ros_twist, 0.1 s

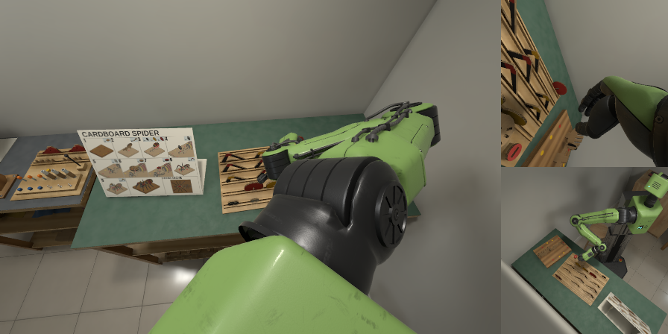R 200 -466 251, -43 -54 -73, 74 -67 5, 20, tips 15 30 124, 24 64 125, 7 64 125, -10 40 66. Base. Head -52 58. Camera 92 -55 795, 33 -42 -85, -79 -62 0

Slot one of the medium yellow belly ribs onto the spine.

twist: {linear: {x: -0.001, y: 0.000, z: -0.060}, angular: {x: 0.00, y: 0.00, z: 0.00}}
gripper: {position: 0.020}
thumb: {thumb_x: 0.000, thumb_y: 0.000, thumb_z: 0.000}
index: {index_x: 0.000, index_y: 0.000, index_z: 0.000}
middle: {middle_x: 0.000, middle_y: 0.000, middle_z: 0.000}
ring: {ring_x: 0.000, ring_y: 0.000, ring_z: 0.000}
cmd_vel: {linear: {x: 0.000, y: 0.000}, angular: {z: 0.00}}
head: {pan: 0.00, tilt: 0.00}
